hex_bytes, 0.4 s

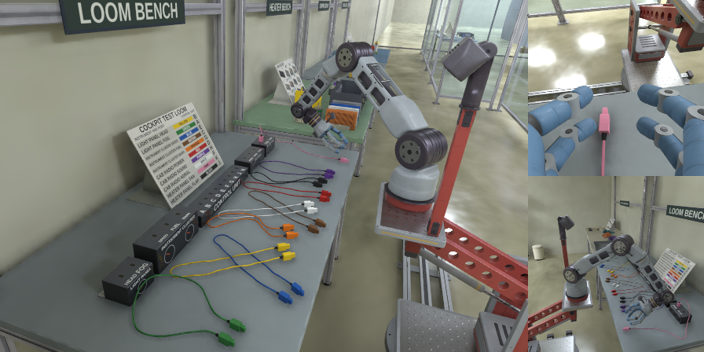R 376 596 1564, 74 57 -36, -44 0 -90, 42, tips 18 -29 146, 18 29 147, -18 29 147, -18 -29 147. Base. Camera 679, 2 44 90, 100 -4 0

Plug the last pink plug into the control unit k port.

74F79C8557F5800809C318008588038007A1801800797801800859801800800800
